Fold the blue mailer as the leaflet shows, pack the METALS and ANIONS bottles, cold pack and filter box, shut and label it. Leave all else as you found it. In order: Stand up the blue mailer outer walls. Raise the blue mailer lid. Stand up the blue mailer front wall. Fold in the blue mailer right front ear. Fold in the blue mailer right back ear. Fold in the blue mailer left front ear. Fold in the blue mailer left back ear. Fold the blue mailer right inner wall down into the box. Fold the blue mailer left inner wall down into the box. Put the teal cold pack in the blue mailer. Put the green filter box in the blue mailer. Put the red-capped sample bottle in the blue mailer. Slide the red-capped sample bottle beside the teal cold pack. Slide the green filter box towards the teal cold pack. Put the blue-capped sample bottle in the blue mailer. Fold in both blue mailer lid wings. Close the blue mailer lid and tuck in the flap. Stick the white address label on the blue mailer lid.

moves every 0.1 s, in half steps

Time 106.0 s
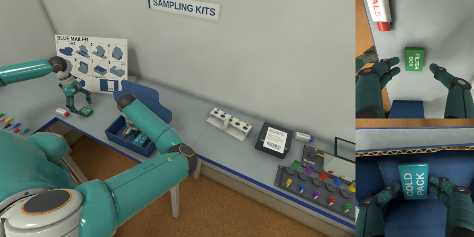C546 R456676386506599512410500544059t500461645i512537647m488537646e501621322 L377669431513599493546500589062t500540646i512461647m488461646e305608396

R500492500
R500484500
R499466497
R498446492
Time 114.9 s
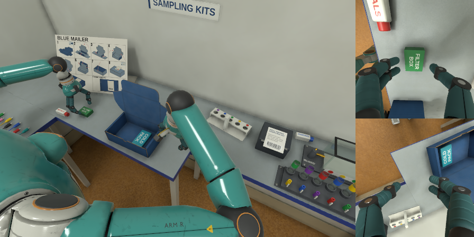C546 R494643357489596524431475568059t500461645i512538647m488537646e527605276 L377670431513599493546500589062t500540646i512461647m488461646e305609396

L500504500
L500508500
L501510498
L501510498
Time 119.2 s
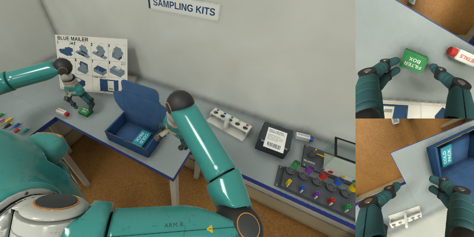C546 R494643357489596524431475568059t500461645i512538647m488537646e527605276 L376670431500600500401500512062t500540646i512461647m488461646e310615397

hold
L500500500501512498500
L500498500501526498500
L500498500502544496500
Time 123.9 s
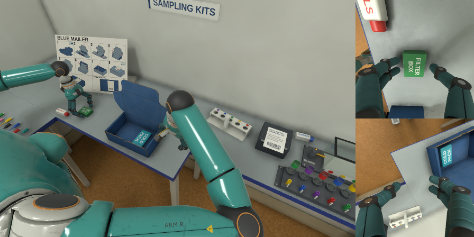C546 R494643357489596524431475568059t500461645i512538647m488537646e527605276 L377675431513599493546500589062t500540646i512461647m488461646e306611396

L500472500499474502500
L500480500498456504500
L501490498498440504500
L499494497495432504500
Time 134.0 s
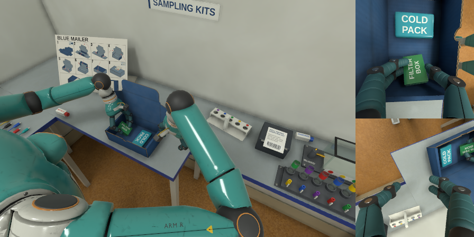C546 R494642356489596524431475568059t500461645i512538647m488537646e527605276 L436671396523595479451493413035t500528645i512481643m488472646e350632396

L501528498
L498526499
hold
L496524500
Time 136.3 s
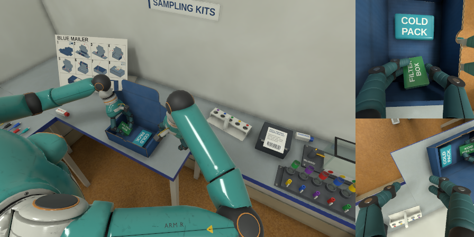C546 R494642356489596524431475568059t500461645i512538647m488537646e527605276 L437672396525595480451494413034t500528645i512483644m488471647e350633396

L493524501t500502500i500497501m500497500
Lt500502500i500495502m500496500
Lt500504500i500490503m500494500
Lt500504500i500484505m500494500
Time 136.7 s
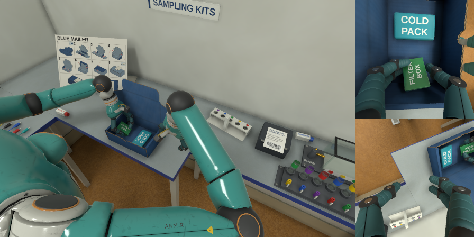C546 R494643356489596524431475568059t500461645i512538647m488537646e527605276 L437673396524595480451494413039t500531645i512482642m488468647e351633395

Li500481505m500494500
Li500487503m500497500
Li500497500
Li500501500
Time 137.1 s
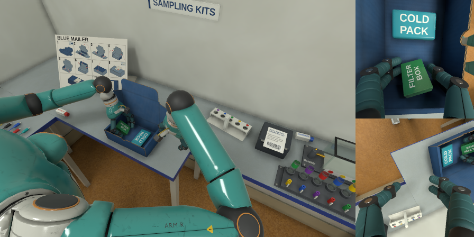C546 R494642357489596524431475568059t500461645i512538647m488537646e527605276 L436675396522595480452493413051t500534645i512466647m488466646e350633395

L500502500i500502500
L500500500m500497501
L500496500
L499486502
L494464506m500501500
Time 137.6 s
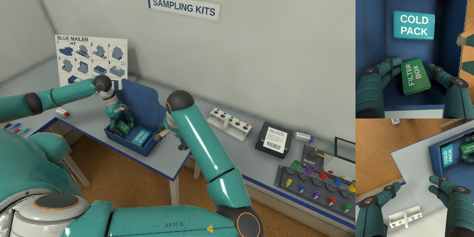C546 R494643357489596524431475568059t500461645i512538647m488537646e527605276 L435672397522595480452493413052t500534645i512467647m488463647e351633396

L487446511m500503500
L480434516m500504500
L471434520
L453450524501500503500
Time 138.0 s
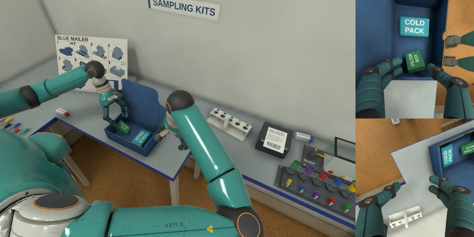C546 R494643357489596524431475568059t500461645i512538647m488537646e527605276 L430658400522595480452493413050t500534645i512467647m488466647e348627399

L433472527504500505500
L417492530506500506500e429480509
L407502533505500507500e414466508
L402508533505500507500e413466500
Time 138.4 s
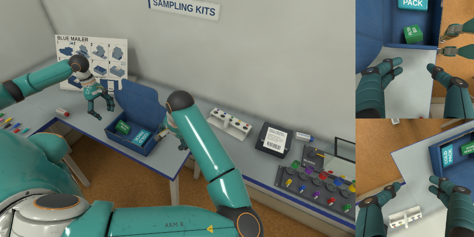C546 R494643357489596524431475568059t500461645i512538647m488537646e527605276 L414656406518597484452494412050t500534645i512467647m488467647e333622401

L402506533507500508500
L401508530507498508500
L403506531507498508500
L404508534507500508500
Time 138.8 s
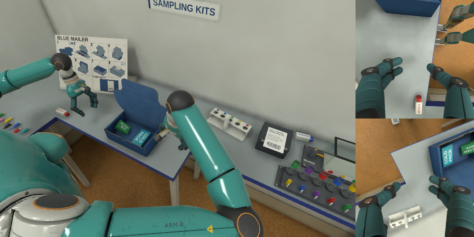C546 R494643357489596524431475568059t500461645i512538647m488537646e527605276 L389658415512599490453496412050t500534645i512467647m488467647e315616398

L404508534507500508500
L402508533507500508500
L402506533507500508500
L402506533507500508500
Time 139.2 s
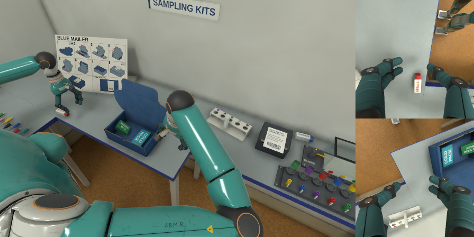C546 R494643357489596524431475568059t500461645i512538647m488537646e527605276 L368659422506600495453498412050t500534645i512467647m488467647e299609392

L402508533507498508500
L408508531507498508500
L418514528505500507500
L441530520504500505500e476498478
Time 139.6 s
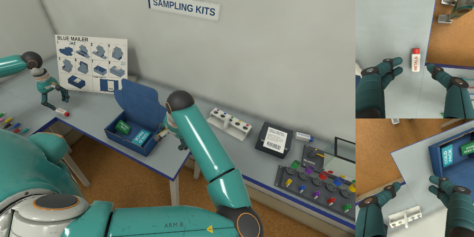C546 R494643357489596524431475568059t500461645i512538647m488537646e527605275 L349662429501600499454500411050t500534645i512467647m488467647e288602386

L464540512503500504500
L484540505
L496528503
L502514501
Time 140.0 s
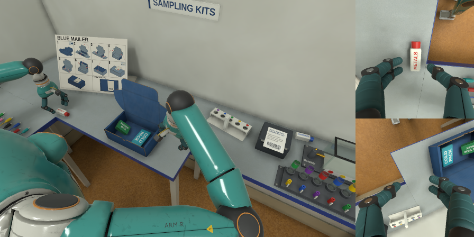C546 R494643357489596524431475568059t500461645i512538647m488537646e527605276 L345669430500600500454500411050t500534645i512467647m488467647e287605384

hold
hold
L501500498t500498500i500502500m500502500
L501502498500498500500
L504504497t500499500i500501500
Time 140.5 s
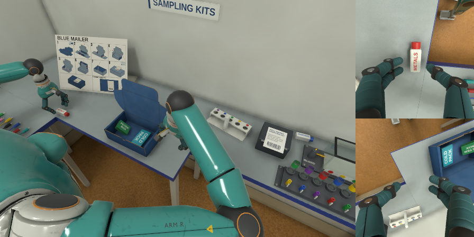C546 R494643357489596524431475568059t500461645i512538647m488537646e527605276 L346670430500600500454500411048t500533645i512468647m488468647e287605384

L506506497500496500500t500498500i500502500m500502500
L506506497t500494499i500505499m500505499
L504506497500498500500t500499500i500501500m500501500
L503508499t500499500i500501500m500501500
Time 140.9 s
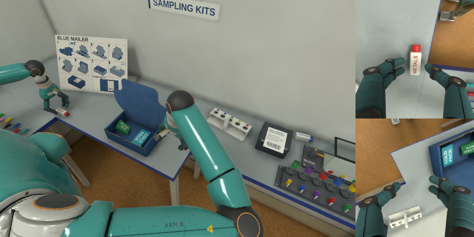C546 R494643357489596524431475568059t500461645i512538647m488537646e527605276 L347671429500600500456500410041t500529645i512471646m488471647e288606384

L501512498
L500512500
L500512500
L500510500
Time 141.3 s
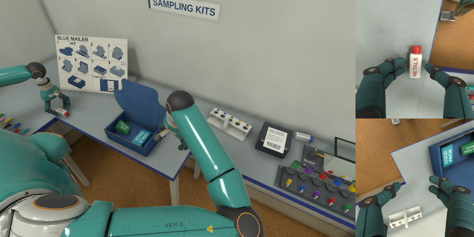C546 R494643357489596524431475568059t500461645i512538647m488537646e527605276 L347673429500600500456500410042t500530645i512471646m488471647e288608384

L500510500
L500512500
L500512500
L500510500
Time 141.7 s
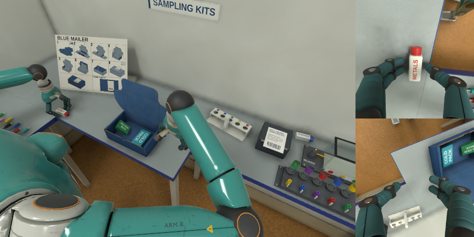C546 R494643357489596524431475568059t500461645i512538647m488537646e527605276 L347676429500600500456500410042t500530645i512471646m488471647e288609383

L500510500
L500512500
L500500500
hold
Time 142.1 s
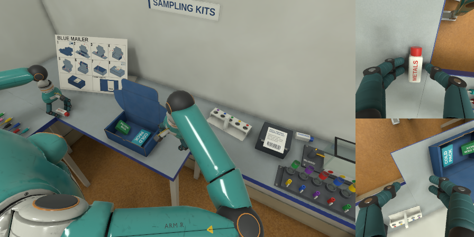C546 R494643356489596524431475568059t500461645i512538647m488537646e527605276 L347677429500600500456500410042t500530645i512471646m488471647e288610383

hold
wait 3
Lt500499500i500501500m500502500
Lt500495500i500505500m500505500
hold
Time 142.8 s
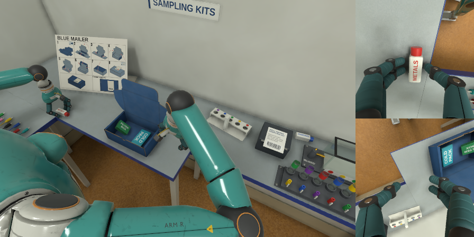C546 R494643357489596524431475568059t500461645i512538647m488537646e527605276 L347677429500600500456500410037t500527645i512473646m488474647e288610383

Lt500496500i500505500m500505500
Lt500496500i500505500m500505500
Lt500496500i500505500m500505500
Lt500496500i500505500m500505500
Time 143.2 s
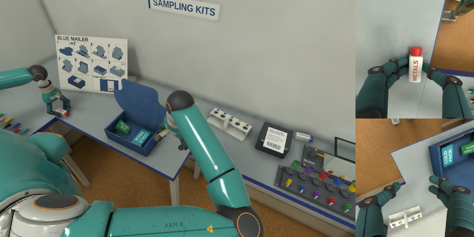C546 R494643357489596524431475568059t500461645i512538647m488537646e527605276 L347677429500600500456500410026t500522645i512479646m488480647e288610383

Lt500496500i500505500m500505500
Lt500496500i500505500m500505500
Lt500501500i500502500m500501500
Lt500497499i500502499m500503499
Lt500493497i500504498m500505498
Lt500489496i500506497m500507497
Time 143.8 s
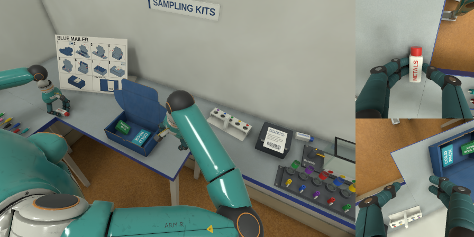C546 R494643357489596524431475568059t500461645i512538647m488537646e527605276 L347677429500600500456500410022t500521645i512482646m488482647e288610383

L500496500i500506498
L500490500
L500476500
L500460500i500507498m500507498
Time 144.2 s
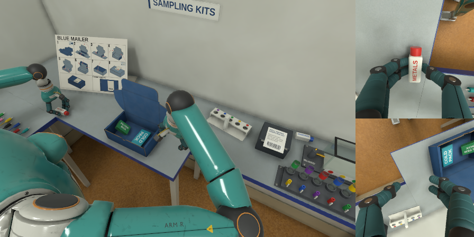C546 R494643357489596524431475568059t500461645i512538647m488537646e527605276 L347674429500600500456500410021t500520645i512482646m488482646e288608384

L506444497500502500500
L515436493500508500500
L542448486500520500500
L570472477500534500500
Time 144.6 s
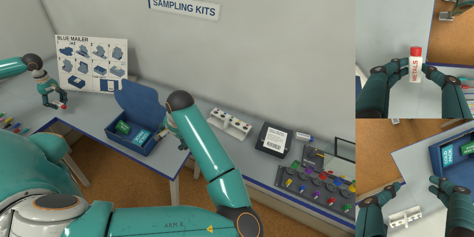C546 R494643357489596524431475568059t500461645i512538647m488537646e527605276 L349663428500600500452501412020t500520645i512482646m488482646e289604386

L588486468500544500500
L596490466500548500500
L599494465500548500500
L599494465500548500500
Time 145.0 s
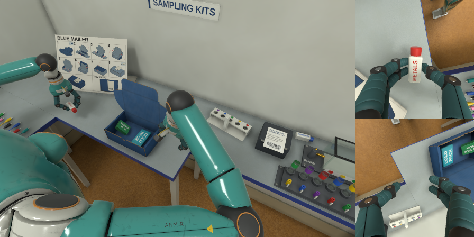C546 R494643357489596524431475568059t500461645i512538647m488537646e527605276 L371660420500600500423500436020t500520645i512482646m488482646e302610394

L599494465500550500500
L599494465500550500500e583504536
L599494465500548500500e585494535
L599492465500548500500e589500528
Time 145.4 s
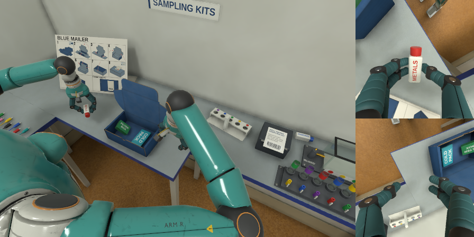C546 R494643357489596524431475568059t500461645i512538647m488537646e527605276 L393658413500600501405500469020t500520645i512482646m488482646e320612402

L599494465500550500500e590490527
L599492465501550498500e590480522
L597492464498548499500
L596492466500548500500
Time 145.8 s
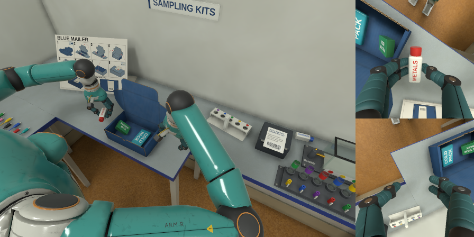C546 R494643357489596524431475568059t500461645i512538647m488537646e527605276 L415657405500600500400500507020t500520645i512482646m488482646e341610406

L596494466501548498500
L594494465501546498500
L579494473500538500500
L556496481500528500500
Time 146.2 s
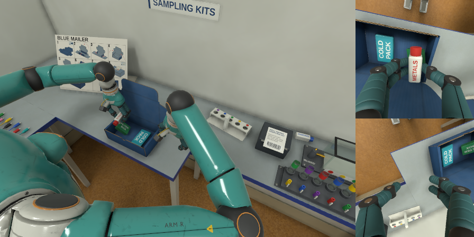C546 R494643357489596524431475568059t500461645i512538647m488537646e527605276 L435655398500600500408500540020t500520645i512482646m488482646e361609405

L529498489500516500500
L509500496
hold
hold
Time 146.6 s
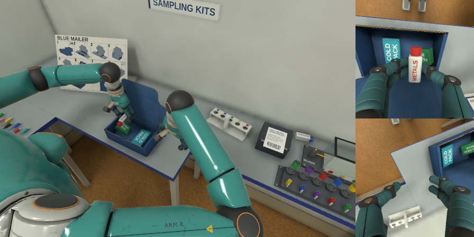C546 R494643357489596524431475568059t500461645i512538647m488537646e527605276 L438655396500600500411500546020t500520645i512482646m488482646e365608404

L499510502
L498524504
L494542506500502500500
L493554508
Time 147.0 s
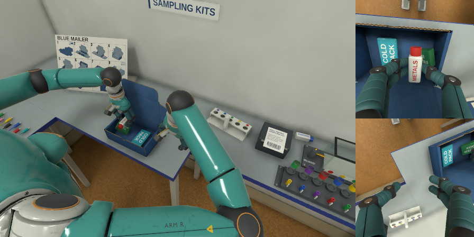C546 R494643357489596524431475568059t500461645i512538647m488537646e527605276 L438662397500600500412500547020t500520645i512482646m488482646e364611404

L494550506500502500500
L498538504
L500528500
L500520500
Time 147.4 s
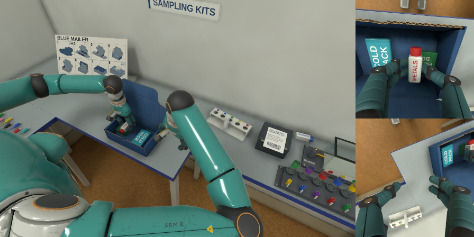C546 R494643357489596524431475568059t500461645i512538647m488537646e527605276 L437670398500600500412500548020t500520645i512482646m488482646e363615403

L500514500
L500510500
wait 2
Lt500496499i500503499m500504499
Lt500501500i500501500m500501500
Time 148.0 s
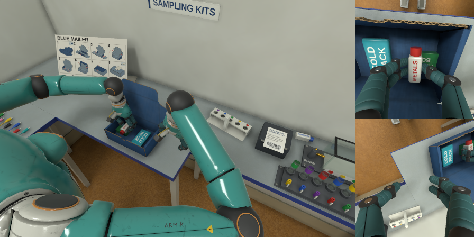C546 R494643357489596524431475568059t500461645i512538647m488537646e527605276 L437671398500600500412500548021t500520645i512482646m488482647e363616402

Lt500502500i500498500m500498500
Lt500503500i500497500m500497500
hold
hold
Lm500499500
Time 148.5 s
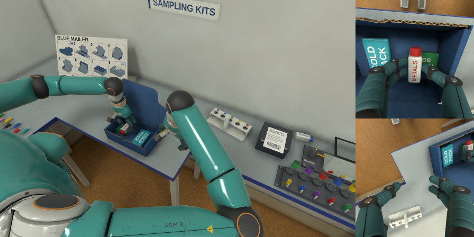C546 R494643357489596524431475568059t500461645i512538647m488537646e527605276 L437671398500600500412500548025t500522644i512479646m488479647e363616402

L500500500t500503501
L500496500
L500490500
L500474500t500501500
L500452500t500499500i500499500m500498500
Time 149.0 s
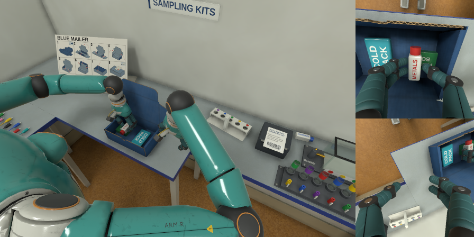C546 R494643357489596524431475568059t500461645i512538647m488537646e527605276 L437669398500600500412500547028t500524645i512479646m488479647e363615403

L493436501501498498500i500498500
L479430500500496496500t500500501
L454438500499490493500t500501500
L425450500500482488500
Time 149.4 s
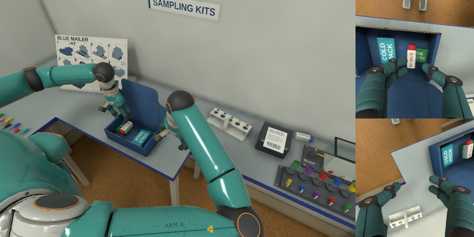C546 R494643357489596524431475568059t500461645i512538647m488537646e527605276 L434656398502600501411502545030t500524646i512477646m488477647e357609406

L407462499500478484500
L400464500501476482500
L398468499500478484500e371480491
L398472499499480486500
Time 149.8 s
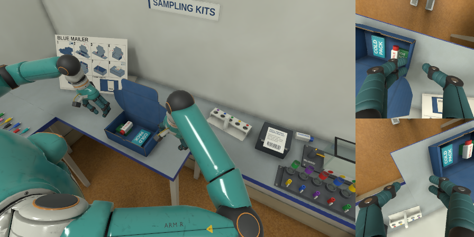C546 R494643357489596524431475568059t500461645i512538647m488537646e527605275 L411646398516599503405514528030t500524645i512477646m488477647e330607406

L398478499499482493500
L400486500497486501500
L400492504494490506500
L400496504495492509500
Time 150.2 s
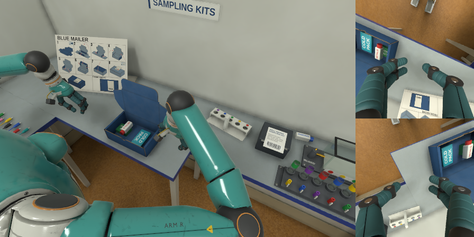C546 R494643357489596524431475568059t500461645i512538647m488537646e527605275 L388643398517598503403517517030t500524645i512477646m488477647e305599398

L415496501495494509500
L438498500496496507500
L463500500
L486500501
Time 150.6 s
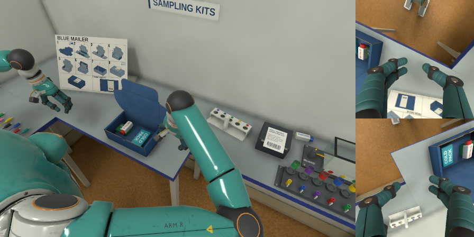C546 R494643357489596524431475568059t500461645i512538647m488537646e527605275 L374642398513599502402513513030t500524645i512477646m488477647e292590390

L497500501499500502500
hold
L502500501
hold
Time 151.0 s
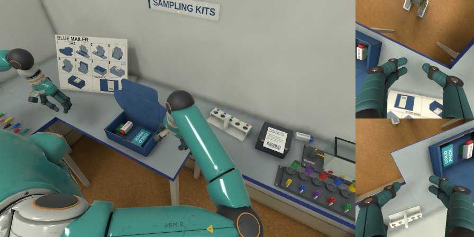C546 R494643357489596524431475568059t500461645i512538647m488537646e527605276 L374642398512599501402512513030t500524645i512477646m488477647e292590391

L509502500t500502500i500498500m500498500
L524504502502504501500
L549508506504508502500
L576512507504512500500
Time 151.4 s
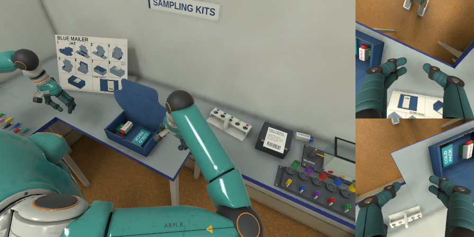C546 R494643357489596524431475568059t500461645i512538647m488537646e527605276 L377643398512599502402511515033t500526645i512475646m488475647e299595395

L592514507504514500500
L596516507506514501500
L599516506505514503500
L597516505505516503500
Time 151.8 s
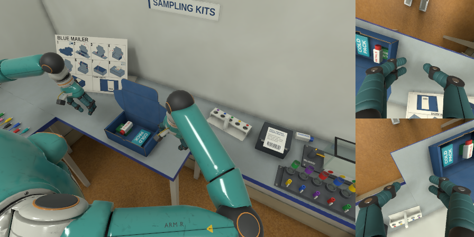C546 R494643357489596524431475568059t500461645i512538647m488537646e527605276 L400647400511599504404509527034t500526645i512475646m488475647e321605404

L597516503504518505500
L598520496505518507500
L596522491506518510500
L593522489505518512500
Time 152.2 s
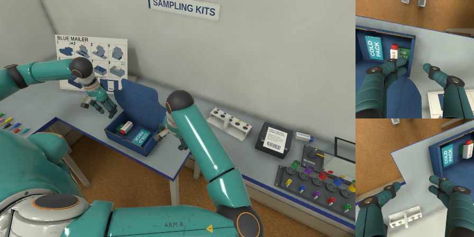C546 R494643357489596524431475568059t500461645i512538647m488537646e527605276 L421651400505600507409502540034t500526645i512475646m488475647e346608407

L579526489503516511500
L561534488502510505500
L542534494501504503500
L525528496
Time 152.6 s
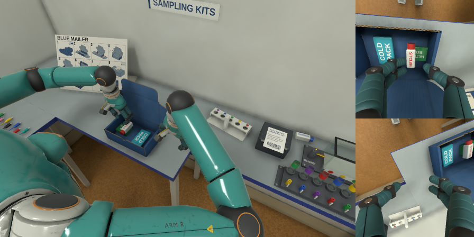C546 R494643357489596524431475568059t500461645i512538647m488537646e527605276 L435657398500600508412496548034t500526645i512475646m488475647e363610404

L511516497
L503508499
hold
hold
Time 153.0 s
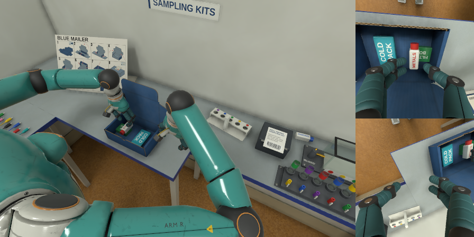C546 R494643357489596524431475568059t500461645i512538647m488537646e527605276 L437660398500600508412496548034t500526645i512475646m488475647e364611404

hold
L500506500
L500516500
L500528500
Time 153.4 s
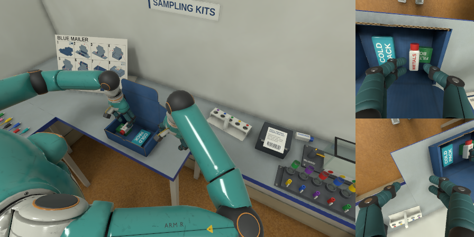C546 R494643357489596524431475568059t500461645i512538647m488537646e527605276 L437662398500600508412496548034t500526645i512475646m488475647e364612404

L500534500
L500534500
L500530500
L500522500
